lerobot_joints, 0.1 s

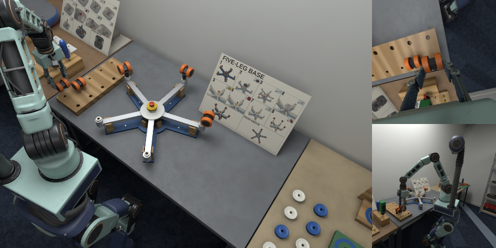R joints -47 27 -6 109 6 42 139, 373 322 145, 1 4 -100, -98 20 0, 52. Torso joints 332. Base. Camera -228 -565 1091, 55 23 -80, 43 -90 4
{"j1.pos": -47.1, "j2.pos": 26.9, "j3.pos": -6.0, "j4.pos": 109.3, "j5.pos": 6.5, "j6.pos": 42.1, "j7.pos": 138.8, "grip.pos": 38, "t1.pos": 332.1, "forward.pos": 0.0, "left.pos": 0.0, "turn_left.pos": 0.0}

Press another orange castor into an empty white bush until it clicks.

{"j1.pos": -46.6, "j2.pos": 20.2, "j3.pos": -8.1, "j4.pos": 114.2, "j5.pos": 5.8, "j6.pos": 44.4, "j7.pos": 140.2, "grip.pos": 31, "t1.pos": 332.2, "forward.pos": 0.0, "left.pos": 0.0, "turn_left.pos": 0.0}
